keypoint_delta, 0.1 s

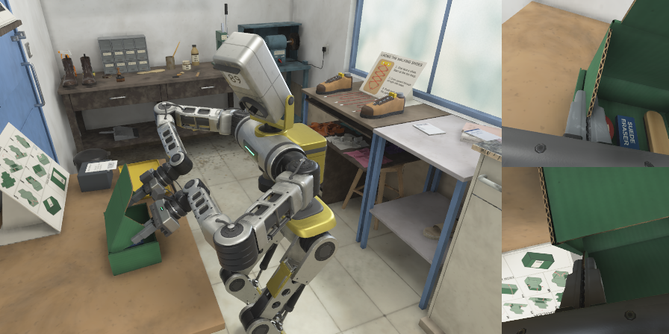R -403 631 939, -81 48 -34, 39 -1 -92, 2. L -328 631 762, -80 49 -35, -40 0 91, 2. Base. Camera 1563, -1 48 88, 100 1 0

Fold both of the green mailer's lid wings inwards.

R504510503490489507499489485 L505510501497489494493489502
